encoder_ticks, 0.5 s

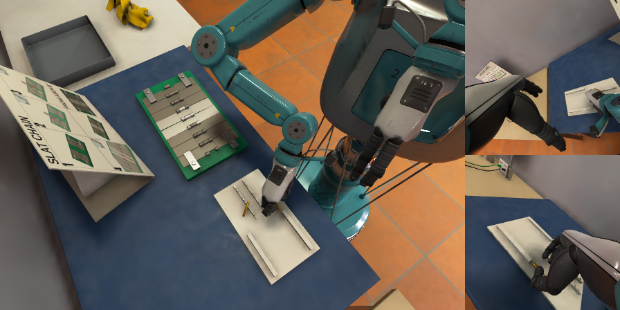R joints 47 49 -85 126 7 -77 100, 392 -160 22, 6 16 -99, 98 -21 2, 11, tips 17 28 107, 17 65 108, 7 43 74. L joints 101 -1 -76 117 67 -115 109, 341 -58 322, 0 0 -100, -100 0 0, 96, tips 15 12 123, 21 -106 124, 4 -106 125. Torso joints 373. Base. Camera 644 -133 702, -42 -26 -87, -50 87 -2
2578,2601,1086,3479,2126,1167,3189,11,17,28,107,17,65,108,7,43,74,3202,2041,1186,3378,2815,740,3284,96,15,12,123,21,-106,124,4,-106,125,373,0,0,2048

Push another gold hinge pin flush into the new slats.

2547,2616,1086,3450,2096,1244,3212,12,17,28,107,17,65,108,7,43,74,3202,2041,1186,3378,2815,740,3284,96,15,12,123,21,-106,124,4,-106,125,373,0,0,2048
